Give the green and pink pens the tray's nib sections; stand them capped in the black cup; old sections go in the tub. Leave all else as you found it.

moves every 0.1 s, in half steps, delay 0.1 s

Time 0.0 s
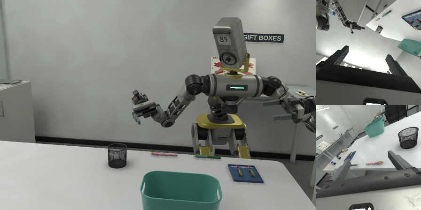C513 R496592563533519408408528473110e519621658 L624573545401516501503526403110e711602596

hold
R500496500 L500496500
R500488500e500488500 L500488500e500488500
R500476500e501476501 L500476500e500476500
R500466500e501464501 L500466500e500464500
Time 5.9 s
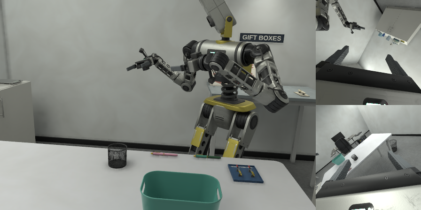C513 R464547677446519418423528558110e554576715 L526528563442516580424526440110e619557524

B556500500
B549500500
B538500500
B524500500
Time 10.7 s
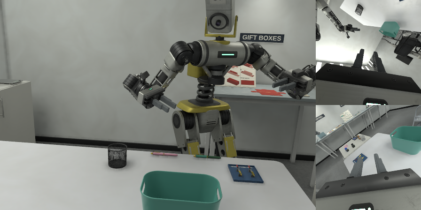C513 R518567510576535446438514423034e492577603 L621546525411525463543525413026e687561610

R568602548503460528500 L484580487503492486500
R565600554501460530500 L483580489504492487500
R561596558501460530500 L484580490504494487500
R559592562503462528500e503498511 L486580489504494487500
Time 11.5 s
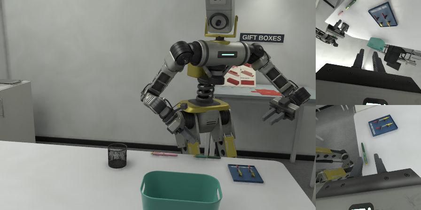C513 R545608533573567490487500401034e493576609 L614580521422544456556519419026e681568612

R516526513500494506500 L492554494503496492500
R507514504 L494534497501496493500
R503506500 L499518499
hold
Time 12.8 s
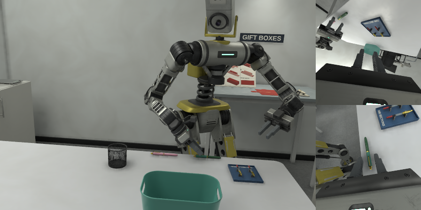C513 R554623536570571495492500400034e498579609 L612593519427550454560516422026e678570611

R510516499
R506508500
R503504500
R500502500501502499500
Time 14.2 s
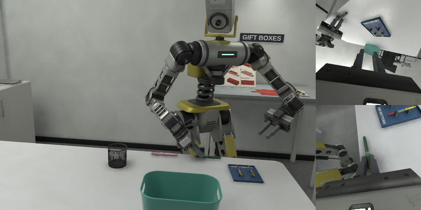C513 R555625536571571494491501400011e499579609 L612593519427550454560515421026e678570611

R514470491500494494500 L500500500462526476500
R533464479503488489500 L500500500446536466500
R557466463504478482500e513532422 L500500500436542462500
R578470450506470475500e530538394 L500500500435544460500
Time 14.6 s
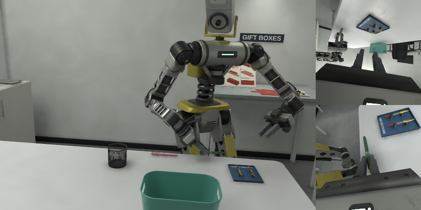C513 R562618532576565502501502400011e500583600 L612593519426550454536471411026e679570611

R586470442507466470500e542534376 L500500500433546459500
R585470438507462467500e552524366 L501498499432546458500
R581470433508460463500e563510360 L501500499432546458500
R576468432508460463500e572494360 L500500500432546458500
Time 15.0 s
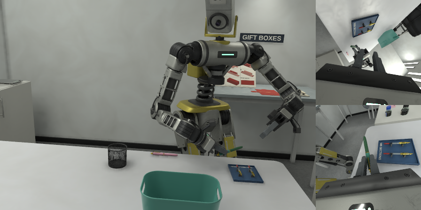C513 R578613520585547525526505404011e507588579 L612593519426550454497431428026e680569611

R565468438507464467500e572482374 L500502500433546459500
R552472450506470475500 L500500500433546459500
R538478473504480484500 L500500500435544460500
R527482493503490492500 L500500500441540463500
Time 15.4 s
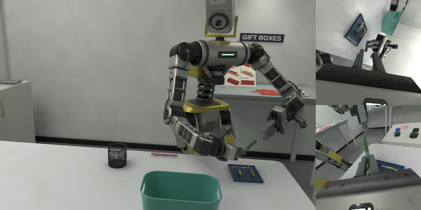C513 R591606508583526549550501414011e522585552 L612593519426550455456413477026e680568610

R517490503 L499500501455530472500
R510494504 L500498500470520482500
L500500500484510490500
hold
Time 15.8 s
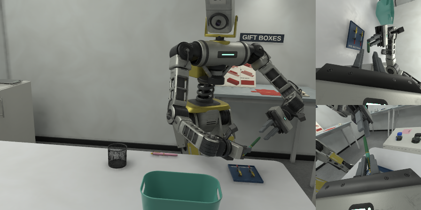C513 R594604509583524551553501415011e525583549 L612593519426550455439421512026e681568610

hold
hold
R506496503499502501500
R511492506
R521484513500502503500
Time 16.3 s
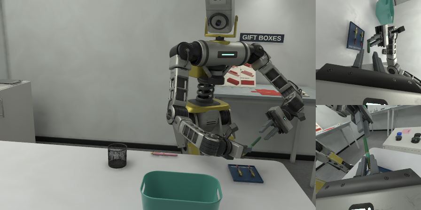C513 R595603510583525550552500414011e525584550 L612593519426550454439422513026e681568610

R528480517
R533480518
R528482517
R520486511
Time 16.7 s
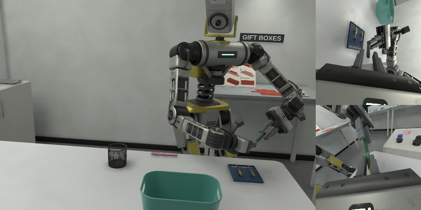C513 R602599513583526550551501414011e527585552 L612593519426550454439422513026e681568610

R510492507
R504496504
hold
hold
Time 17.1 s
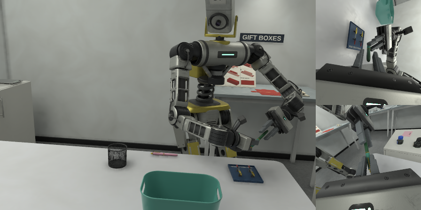C513 R603598514583526550551501414011e528585553 L612593519426550454439422513026e681568610

hold
L500500500500500500474
hold
hold
hold
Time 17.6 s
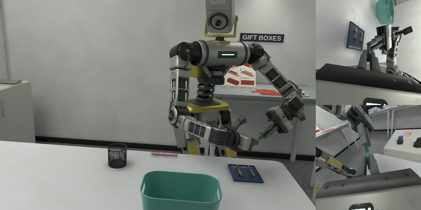C513 R603598514583525550551501414011e528585553 L611593519426550454439422513010e681568610

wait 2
R496504496
R489508492
R477514486
R469520480e493496493
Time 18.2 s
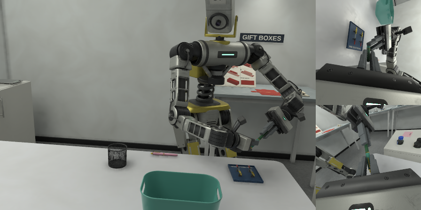C513 R603598514583525550552501414011e528585552 L611594519426550454439422513010e680568610

R467522479
R463526477499500501500
R450534476494500508500
R435544477489500520500
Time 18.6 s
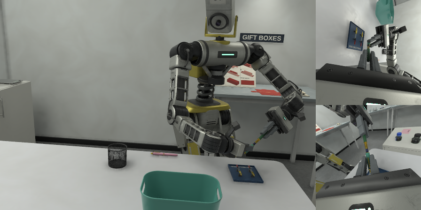C513 R594604509583526550551501414011e524583549 L612593519426550454439422513010e681568610

R414554479479500535500
R398562480470500547500e435490506
R394560479470500547500e438490509
R405552479473500541500
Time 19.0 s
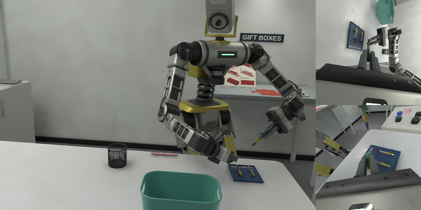C513 R575616504572556542551500414011e511581549 L612593519426550454439422513010e681568610

R441540486484500527500
R473528493493500513500
R493520499
R497512500
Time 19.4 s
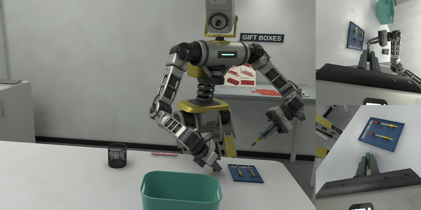C513 R564623501561571536551500414011e506580550 L612593519426550454439422513010e681568610

R500506500
hold
hold
hold
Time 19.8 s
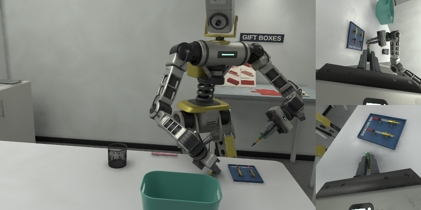C513 R563625501561571536551500414011e506580550 L612593519426550454439422513010e681568610

R501500501500500500513
hold
R500500500
hold
R503492500
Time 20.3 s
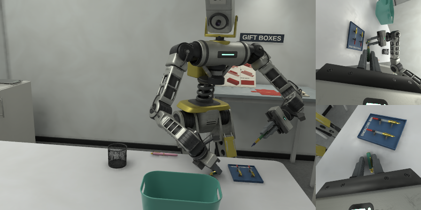C513 R564625502561571536551500414024e506580550 L612593519426550454439422513010e681568610

R507478501500500497500
R528462508506500489500
R561448518513500479500e531510500
R592438527520498469500e552516501
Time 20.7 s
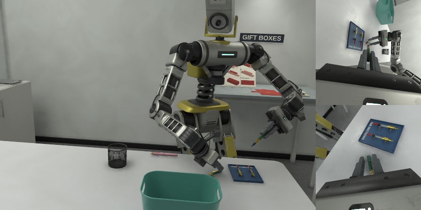C513 R568619503565566538551500414024e509581550 L611593519426550454439422513010e681568610

R608434531524498462500e564516501
R609434530524498459500e566514501
R600434527524498459500e565510503
R583448524520500469500e555508507
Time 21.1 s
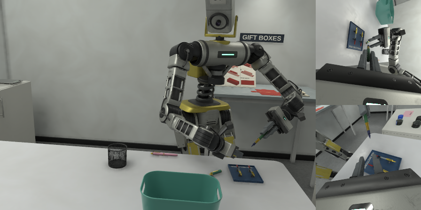C513 R588607508577543547552500414024e519583550 L612593519426550454439422513010e681568610

R558470521511500483500e538506510
R537486517
R524494513
R514498508
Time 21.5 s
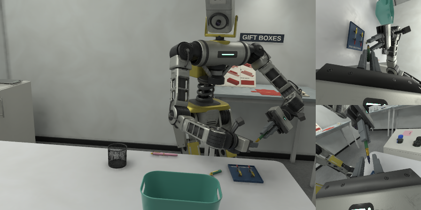C513 R601599513582526550552500415024e528585552 L612593519426550454439422513010e681568610

hold
hold
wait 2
R499502501501500499476
hold
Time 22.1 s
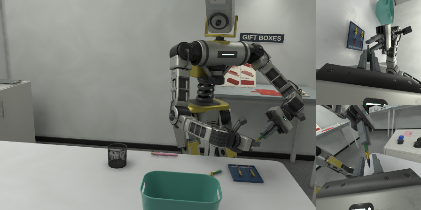C513 R603599514582526550552500415024e529585552 L612593519426550454439422513010e681568610

R500502500
R499500499500498500500
hold
hold
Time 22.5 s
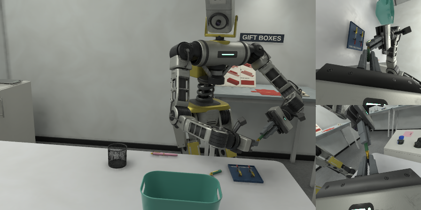C513 R603599514582525551553500415007e529585552 L611593519427550454439422513010e681568610

hold
L501498501533478521500
L501498501567456541500
R500502500 L500498500579446551500
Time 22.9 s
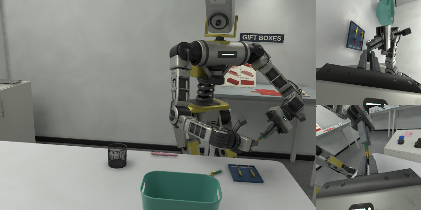C513 R603599514582525551553500415007e529585552 L611593519427550454447416493010e680568610

L500498500579446551500
L500498500579446551500
L500498500579446551500
L500498500581446552500
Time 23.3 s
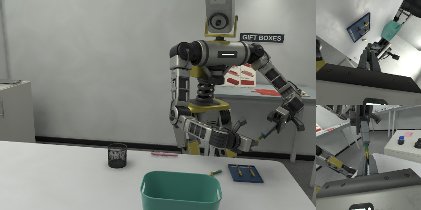C513 R603599514582525551553500415007e529585552 L612593519427550454486423437010e680568611

L500498500581444552500
L500498500579444551500e493510504
L500498500579446551500
L500496500579446551500
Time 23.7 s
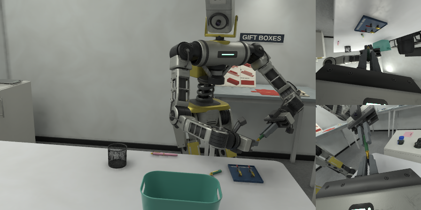C513 R603599514582525551553500415007e529585552 L612594519427550454539476411010e679570611

L500496500579444551500
L500498500579444551500
L501498499581446552500
L501498499581446552500
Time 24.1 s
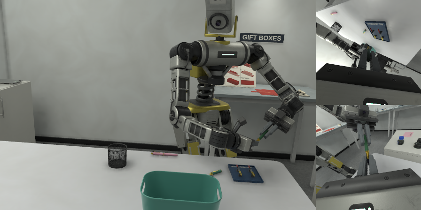C513 R603599514582525551553500415007e529585552 L611593519427551454567543440010e678571612

L501498499579444551500
L501498499581444549500
L501498499581444549500
L501500499579444551500e486512506
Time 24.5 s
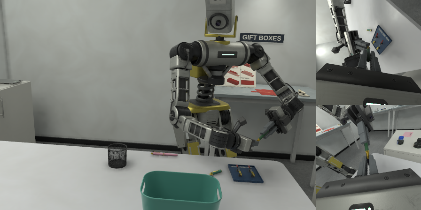C513 R603599514582525551552500415007e529585552 L611593519426550455553584507010e677572612

L501500499579444551500
L501500499581444549500
L501500499581444549500
L501500499579444551500
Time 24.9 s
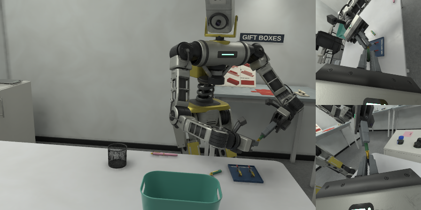C513 R603599514582525551552500415007e529585552 L611593519426550455507572569010e674574612

L501500499579446551500
L501500499581446549500
L500500500581444549500
L501500501581444549500
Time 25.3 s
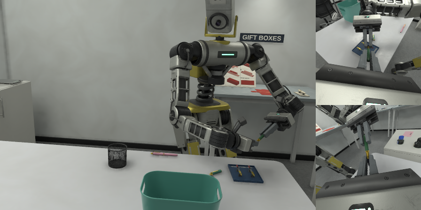C513 R603599514582525551552500415007e529585552 L611593519426550455456515589010e672576612

L501500501575448547500
L501500499547468530500
L500500500517488511500
hold
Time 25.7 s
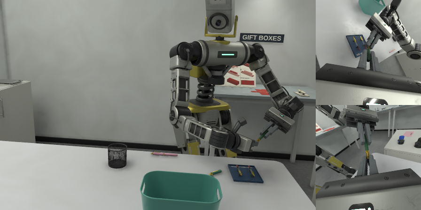C513 R603599514582525551553500415007e529585552 L612593519426550455433458562010e670577613

hold
L500500500499500501510
L500500500499500501508
L500500500
